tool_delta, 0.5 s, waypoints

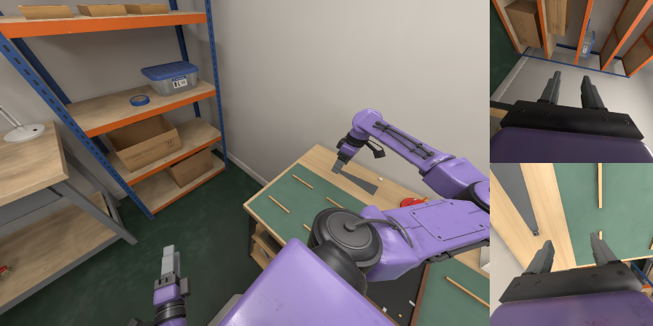R 404 497 481, -1 100 0, -74 -1 -67, 70. L -217 534 151, -31 8 95, -3 -100 8, 40. Base. Head -43 45. Camera 624, 0 71 71, 100 0 0

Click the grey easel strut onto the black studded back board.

R491380553 L500500500 E500500
